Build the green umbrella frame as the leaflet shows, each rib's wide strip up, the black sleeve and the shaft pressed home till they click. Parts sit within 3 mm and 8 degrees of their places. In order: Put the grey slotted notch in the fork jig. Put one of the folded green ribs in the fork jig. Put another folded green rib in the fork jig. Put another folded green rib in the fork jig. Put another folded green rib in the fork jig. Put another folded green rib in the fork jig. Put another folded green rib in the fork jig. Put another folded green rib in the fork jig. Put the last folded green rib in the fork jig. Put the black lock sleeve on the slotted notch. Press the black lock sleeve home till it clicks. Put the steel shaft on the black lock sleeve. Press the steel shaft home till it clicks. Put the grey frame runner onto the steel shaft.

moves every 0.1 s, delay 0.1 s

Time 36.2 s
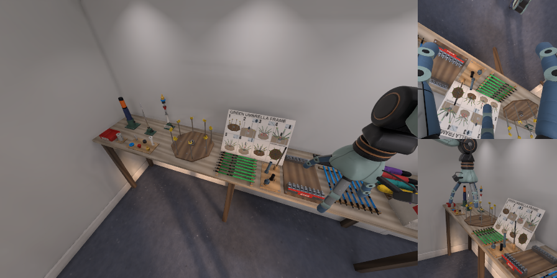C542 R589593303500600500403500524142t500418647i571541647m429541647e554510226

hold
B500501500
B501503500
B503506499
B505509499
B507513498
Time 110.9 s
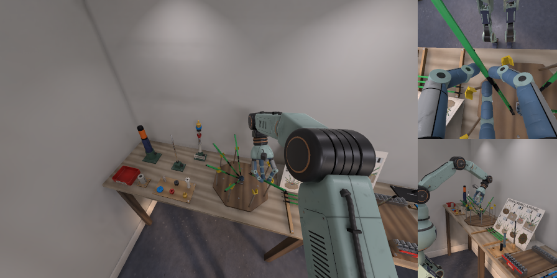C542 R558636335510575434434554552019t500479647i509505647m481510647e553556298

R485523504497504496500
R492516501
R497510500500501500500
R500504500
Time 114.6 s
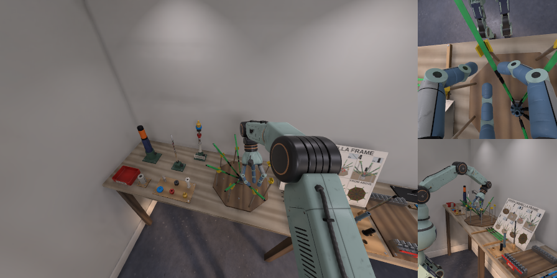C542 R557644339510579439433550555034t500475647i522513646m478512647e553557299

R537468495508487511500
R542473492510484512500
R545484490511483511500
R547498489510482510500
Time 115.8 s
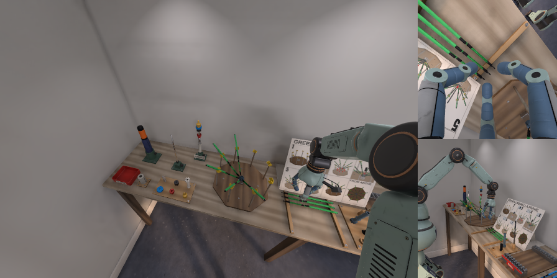C542 R615657328502599487400501494034t500475647i522513646m478512647e582539279

R534529492509486502500
R528526494507488502500
R521522495506491501500
R514517497504494500500
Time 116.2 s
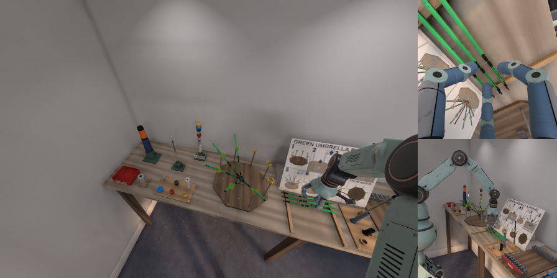C542 R628668326500600498403500476034t500475647i522513646m478512647e591544279

R508513498502496500500
R504508499
R501505500
hold
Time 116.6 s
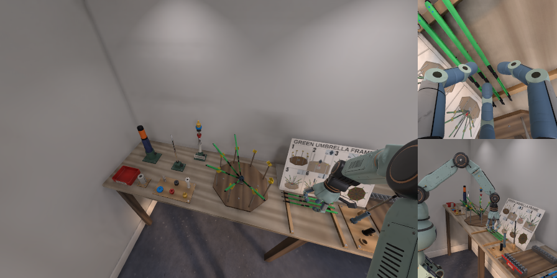C542 R630672326500600499404500473034t500475647i522513646m478512647e593546280

hold
R500500500501500500500
hold
hold
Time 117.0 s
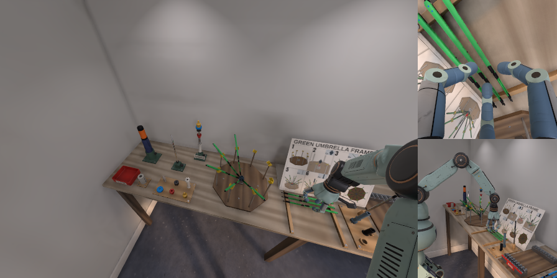C542 R630673326500600500404500473034t500475647i522513646m478512647e593546280

R499501500t500505500i496498500m504498500
R499502500
R500502500
R500503500t500503499i496498499m505497498
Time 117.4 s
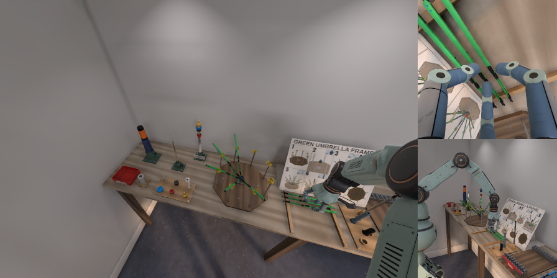C542 R630673326500600500404500473026t500480647i519511646m481510647e593546280

R500503500t500499500i499499500m501500500
R500503500t500499500
R500503500
R500503500
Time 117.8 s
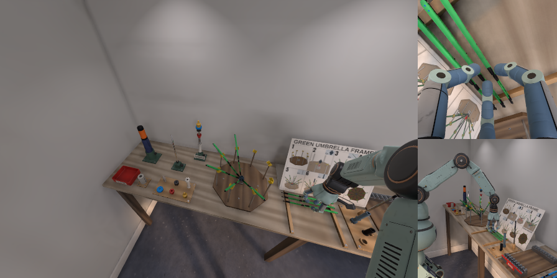C542 R630675326500600500404500473024t500479646i518510646m483510647e594547280

R500503500
R500504500
R500504500
R500504500
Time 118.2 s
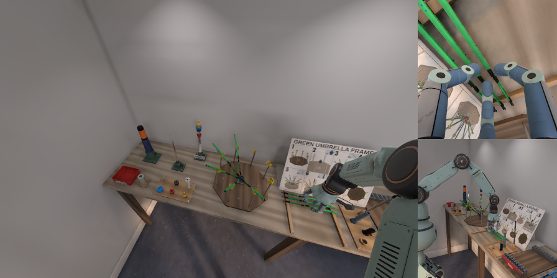C542 R630676326500600500404500473025t500479646i518510646m483510647e594548281

R500505500
R500507500
R500508499
R500508499
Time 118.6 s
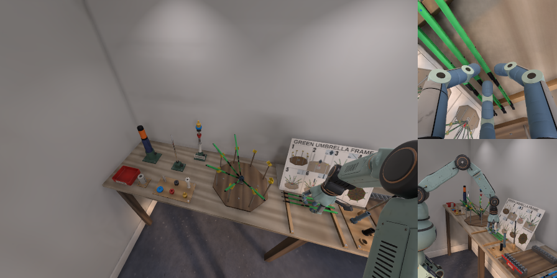C542 R630679325500600500404500473025t500479646i518510646m483510647e595550282

R500506499
R500504499
hold
hold
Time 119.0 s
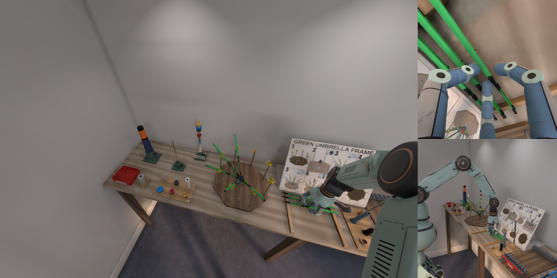C542 R630681325500600500404500473025t500479646i518510646m483510647e595551282

hold
Ri496498501
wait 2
Ri496497500
Ri495497499
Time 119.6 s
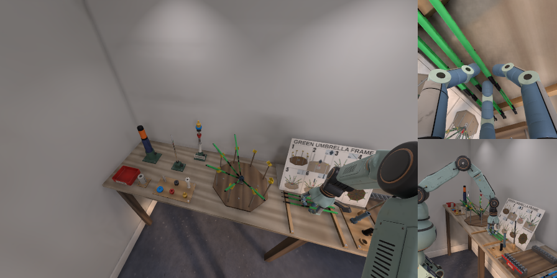C542 R630681325500600500404500473022t500479646i514508647m483510647e595551282

Ri495497499
Ri494497498
Ri494497498
Ri494497497
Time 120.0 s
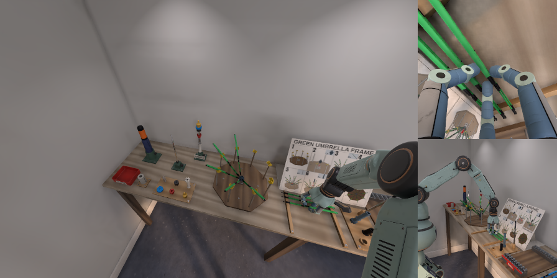C542 R630681325500600500404500473019t500479646i510506647m482510647e595551282

Rt500501500i495497498
hold
Rm502501499
hold
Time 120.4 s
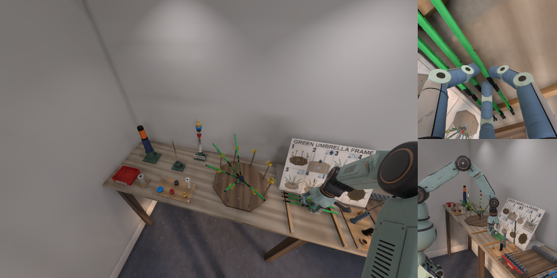C542 R630681325500600500404500473018t500479647i509505647m481510647e595551282

R500498499
R499494500
R498486501499501499500
R496478501498501497500
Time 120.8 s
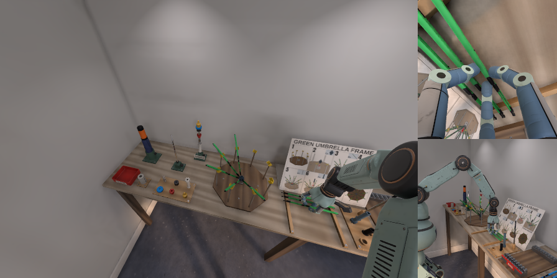C542 R630679325500600500404500473018t500479647i509505647m482510646e594549281

R493468502497502496500
R489458504496503494500
R485449506495504492500
R482444506494505490500
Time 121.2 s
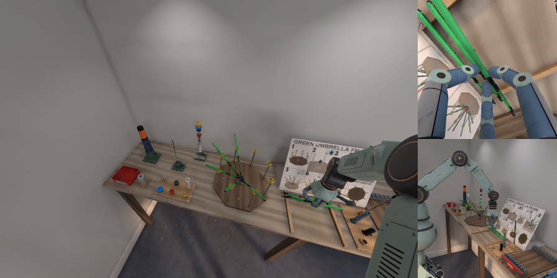C542 R626663326508600495403507476018t500479647i509505647m482510646e585538277

R480440507494506489500
R479442508494506489500
R475449509493506488500
R469456512493506488500
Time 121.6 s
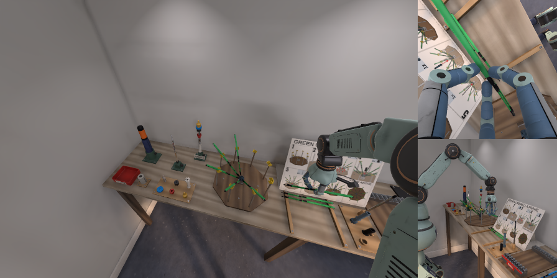C542 R618638329524596486404521484018t500479647i509505647m482510646e572529271

R461469514494506488500
R453479517494506488500
R447493519494505488500
R443504521495505487500
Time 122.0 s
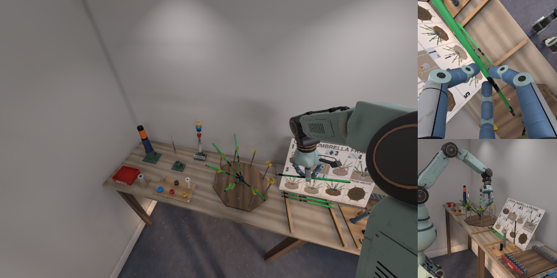C542 R600625335539589475408538490018t500479647i509505647m482510646e561531276

R444515520496505487500
R447523518496505488500
R457530515496504490500
R467534512497504491500
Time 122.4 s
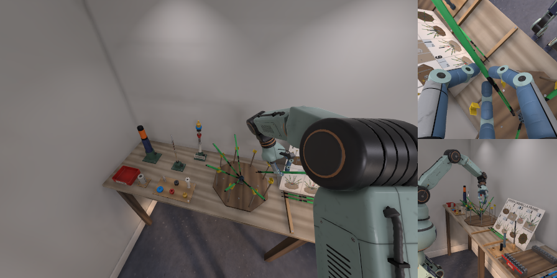C542 R577632343553578466416554493018t500479647i509505647m482510646e549544290

R477532508498503493500
R485525505499501496500
R492517502
R498510500500500500500
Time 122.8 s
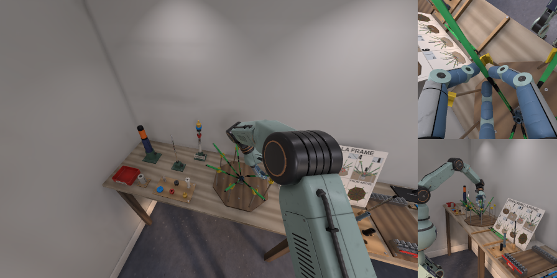C542 R568644346559571462421562494018t500479647i509505647m482510646e544554297

R500504500
hold
hold
hold
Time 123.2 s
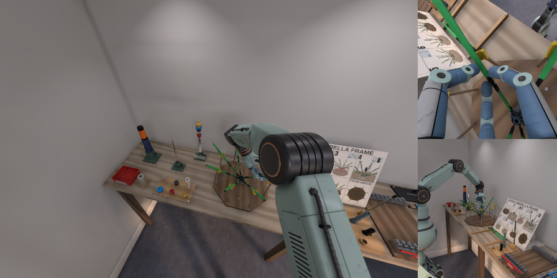C542 R568646346559572462421562494018t500479647i509505647m482510646e544555297

R500501501
R499503501499500499500
R499505501
R499507501
R500507501501501501500
